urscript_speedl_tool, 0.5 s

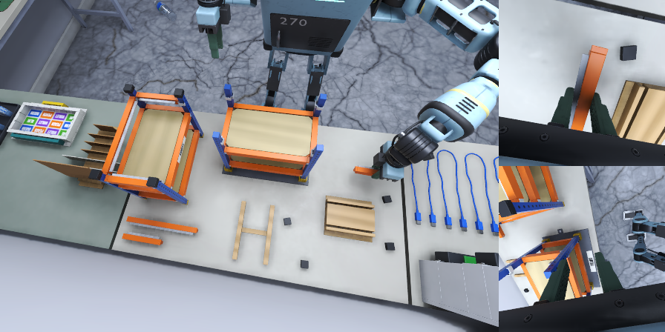R -119 504 551, -4 98 -20, 16 20 97, 39. L 397 756 246, 0 100 0, -21 0 -98, 25. Base. Camera 834, -4 94 34, 100 5 0

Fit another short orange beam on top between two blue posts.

speedl(in_tool([0.000, 0.000, 0.000, 0.00, 0.00, 0.00]), a=5) # right
rq_move(164) # right
speedl(in_tool([0.000, 0.000, 0.000, 0.00, 0.00, 0.00]), a=5) # left
rq_move(255) # left
set_base([0.075, -0.077, 0.000])
